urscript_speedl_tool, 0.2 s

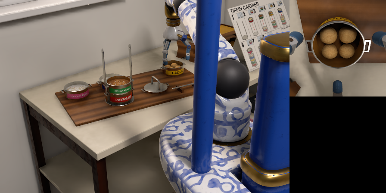R 109 607 1559, 0 100 0, -100 0 6, 111, tips 0 -64 147, 55 32 147, -55 31 147. Camera 1531, -1 46 89, 100 3 0

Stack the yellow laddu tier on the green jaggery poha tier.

speedl(in_tool([0.004, -0.002, 0.078, 0.00, 0.00, 0.00]), a=5)
rq_move(55)
set_thumb([0.000, 0.000, 0.000])
set_index([0.000, 0.000, 0.000])
set_middle([0.000, 0.000, 0.000])
